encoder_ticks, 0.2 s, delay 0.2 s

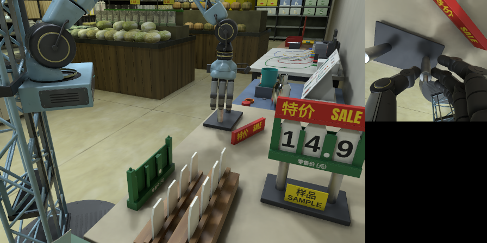R joints -18 37 -29 113 28 38 87, 660 -46 106, 0 1 -100, -42 -91 0, 19, tips 0 -24 176, 30 31 178, 0 19 179, -30 31 178. Torso joints 506. Camera 228 -975 466, 25 88 -40, 96 -28 0
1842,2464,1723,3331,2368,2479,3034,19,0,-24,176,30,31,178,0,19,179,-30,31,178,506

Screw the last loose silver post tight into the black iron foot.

1746,2505,1597,3333,2495,2521,3471,5,0,-22,176,30,32,178,0,3,173,-30,31,178,506
